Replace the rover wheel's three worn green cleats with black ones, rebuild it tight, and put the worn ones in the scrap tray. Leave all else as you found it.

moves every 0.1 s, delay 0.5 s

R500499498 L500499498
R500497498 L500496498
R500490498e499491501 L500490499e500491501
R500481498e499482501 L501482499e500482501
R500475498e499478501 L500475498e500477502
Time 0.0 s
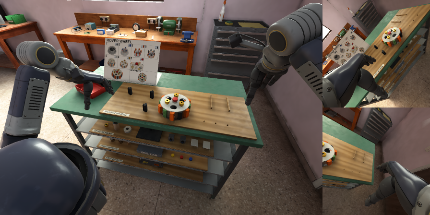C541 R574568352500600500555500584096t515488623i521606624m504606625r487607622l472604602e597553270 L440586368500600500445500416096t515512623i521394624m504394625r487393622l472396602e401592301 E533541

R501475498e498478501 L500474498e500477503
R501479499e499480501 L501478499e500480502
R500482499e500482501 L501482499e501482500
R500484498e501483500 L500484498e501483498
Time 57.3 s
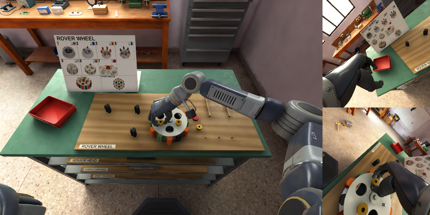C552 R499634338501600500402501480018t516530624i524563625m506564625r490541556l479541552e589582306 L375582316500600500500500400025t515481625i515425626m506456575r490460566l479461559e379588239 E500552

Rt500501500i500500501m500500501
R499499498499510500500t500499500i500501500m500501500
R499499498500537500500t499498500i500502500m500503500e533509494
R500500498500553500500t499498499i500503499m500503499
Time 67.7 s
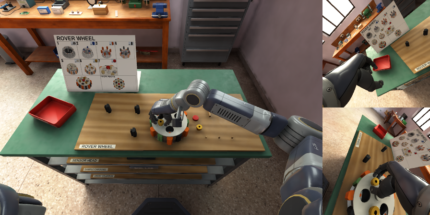C552 R499634338500600499411500545029t515525624i523569625m506569625r490541562l479539558e594592297 L375582316500600500499500400025t515481625i515425626m506456575r490460566l479461559e379588239 E500552

R501500499500556499500e447500519
R501499499500552499500t500504500i500496500
R501500497500531499500t500499500i500496500m500496500
R501500498500511498500i500496500
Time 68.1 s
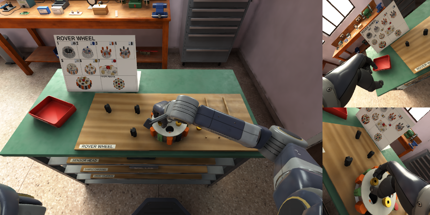C552 R499633338499600499464500593029t515525624i523569625m506569625r490541565l478539559e584602297 L375582316500600500500500400025t515481625i515425626m506456575r490460566l479461559e379588239 E500552

Rt501504499i500499500m500499500
R502500498t501514497i499495498m500496498r500501498l500500498
Rt502522494i499492497m500492497r500500497l501500497
Rt502522493i498490496m499491496r500500497
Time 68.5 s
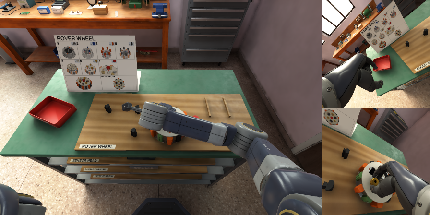C552 R499634338498600500542500591023t515527624i523565625m506565625r490540566l478539559e563605302 L375582316500600500500500400025t515481625i515425626m506456575r490460566l479461559e379588239 E500552

R502500499500494500500t501521493i498488496m499490496r500500497l501501498
R502500499500473500500m499489496r500500497l501501498e529497498
R503500499500452500500m500490496r500500497l500500498
R503500499500443501500t501521493r500500497l500500498e558491487
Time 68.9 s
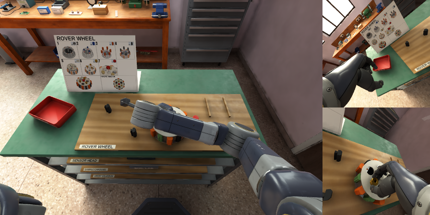C552 R499634338500600500550500586020t515528624i524564625m506564625r490540565l478539559e560605303 L375582316500600500499500400025t515481625i515425626m506456575r490460566l479461559e379588239 E500552

R502500498499442500500
R501500498500444500500r500501497l500501498e546482487
R501500498500447501500
R501500498500451501500
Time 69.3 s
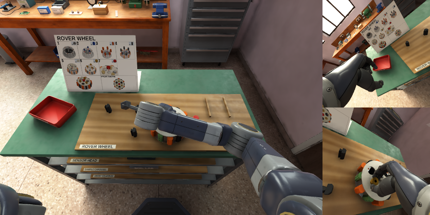C552 R500634338500600500534500594018t516530624i523563625m506563625r490540561l479540555e566604302 L376583316500600500500500400025t515481625i515425626m506456575r490460566l479461559e380588239 E500552

R501500498500454501500t500520493r499501499l500501499
R501500498499456501500
R501500498499456501500
R501500498500456501500r500502499l500500499
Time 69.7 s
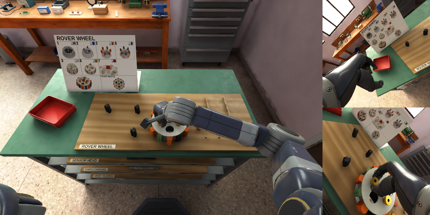C552 R500634338501600500451501587018t516530624i523564625m506563624r491540558l479540553e588598297 L375582316500600500499500400025t515481625i515425626m506456575r490460566l479461559e379588239 E500552

R501500498500454500500
R501500498499449500500
R501500498499445500500e458486528
R501500498500442500500
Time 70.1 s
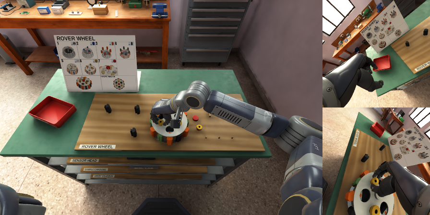C552 R500634338501600500406501535018t515531624i523564625m506564625r490542557l478542552e595589298 L375582316500600500500500400025t515481625i515425626m506456575r490460566l479461559e379588239 E500552

R500500498500441500500e445479525
R500500498500441500500
R500499498500451500500t502513496i499494498m500494498
R500499497499476499500t500503500i500499500m500499500
